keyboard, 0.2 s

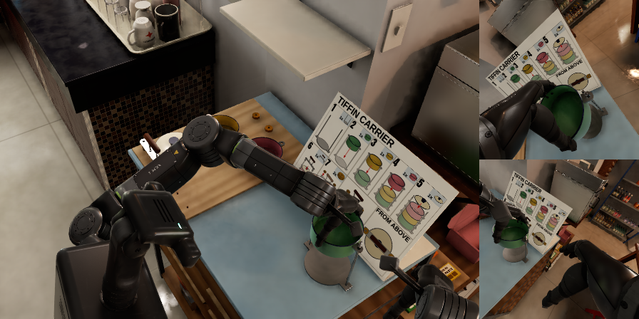R 320 832 433, -22 96 20, 66 0 75, 96, tips 15 -12 123, 21 106 124, 4 106 125, -13 107 122, -28 104 102. L 237 918 648, -1 100 0, -76 -1 -65, 96, tips 16 15 121, 22 -115 119, 4 -112 124, -13 -107 122, -28 -104 102. Base. Camera 1088, 1 73 69, 100 -1 0

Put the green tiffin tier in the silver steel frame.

L> f12 w1 i1
